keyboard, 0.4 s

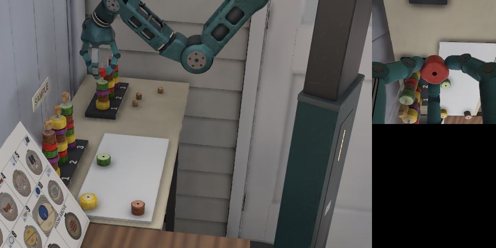R -216 689 1538, 0 100 0, 84 0 -55, 34, tips 0 -25 152, 23 13 152, -22 13 152. Base. Camera 894, 3 48 87, 100 -6 0

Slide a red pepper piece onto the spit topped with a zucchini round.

> a6 r5 w92 e8 x15
